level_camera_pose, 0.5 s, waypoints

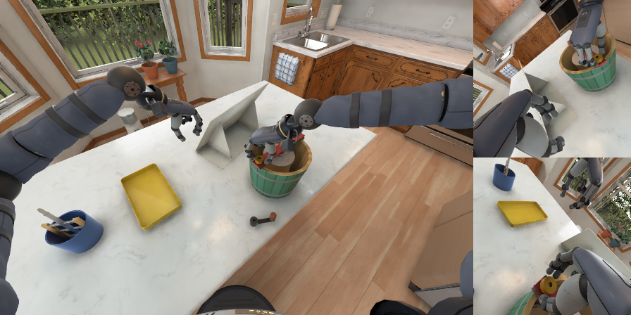R 77 439 392, 0 100 0, -90 0 44, 35, tips 16 21 124, 24 72 125, 6 71 125, -10 40 66, -21 39 59. L -153 370 435, 0 100 0, -74 0 -67, 34, tips 15 -23 124, 23 -71 126, 6 -71 126, -10 -40 67, -22 -39 60. Base. Head -2 48. Camera 663, 0 74 67, 100 0 0
R519610348500600500410500544035t500500500i500500500m500500500r500500500l500500500 L462592359500600500426500433034t500500500i500500500m500500500r500500500l500500500 B500500500 E500500

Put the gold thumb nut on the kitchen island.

R519610348500600500452500588036 Lm500499500l501500499
